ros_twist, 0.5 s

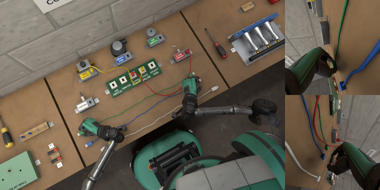R 392 -268 53, 0 -80 -60, 100 0 0, 17, tips 15 24 124, 15 69 126, 6 44 74, -10 40 66, -22 39 59. L 455 340 12, -1 80 -60, -100 -1 0, 5, tips 15 -32 124, 16 -60 125, 6 -45 63, -10 -43 56, -22 -42 51. Base. Camera 279 103 1070, 18 -10 -98, -48 -88 0

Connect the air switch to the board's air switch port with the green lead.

right_twist: {linear: {x: 0.057, y: -0.029, z: -0.042}, angular: {x: -0.01, y: -0.01, z: 0.10}}
right_gripper: {position: 0.018}
right_thumb: {thumb_x: 0.000, thumb_y: 0.000, thumb_z: 0.000}
right_index: {index_x: 0.000, index_y: 0.000, index_z: 0.000}
right_middle: {middle_x: 0.000, middle_y: 0.000, middle_z: 0.000}
right_ring: {ring_x: 0.000, ring_y: 0.000, ring_z: 0.000}
right_little: {little_x: 0.000, little_y: 0.000, little_z: 0.000}
left_twist: {linear: {x: 0.000, y: 0.000, z: 0.000}, angular: {x: 0.00, y: 0.00, z: 0.00}}
left_gripper: {position: 0.000}
left_thumb: {thumb_x: 0.000, thumb_y: 0.000, thumb_z: 0.000}
left_index: {index_x: 0.000, index_y: 0.000, index_z: 0.000}
left_middle: {middle_x: 0.000, middle_y: 0.000, middle_z: 0.000}
left_ring: {ring_x: 0.000, ring_y: 0.000, ring_z: 0.000}
left_little: {little_x: 0.000, little_y: 0.000, little_z: 0.000}
cmd_vel: {linear: {x: 0.000, y: 0.000}, angular: {z: 0.000}}
